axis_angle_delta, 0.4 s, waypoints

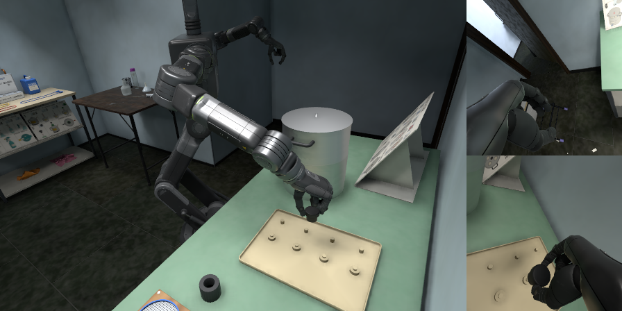R 318 -701 155, 0 -1 -100, 100 3 0, 20, tips 15 23 124, 16 70 125, 7 45 63, -10 42 57, -22 42 51. L 383 330 340, 0 0 -100, -100 0 0, 26, tips 15 -26 124, 24 -67 125, 6 -67 125, -10 -41 66, -21 -39 60. Base. Camera 143 -1261 641, -3 88 -48, 100 -2 -8

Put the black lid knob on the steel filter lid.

right position: 1.9 6.7 6.5; rotation: 0.02 0.00 1.00 32.8; gripper: 0.4; thumb: 0.1 1.2 -0.2; index: 0.1 -1.2 -0.3; middle: 0.0 0.0 0.0; ring: -0.1 0.1 -0.1; little: 0.0 0.0 0.0
left position: 0.0 0.0 0.0; gripper: 2.6; thumb: 0.0 0.0 0.0; index: 0.0 -0.1 0.0; middle: 0.0 0.0 0.0; ring: 0.0 0.0 0.0; little: 0.0 0.0 0.0
base: 0.0 0.0 0.0
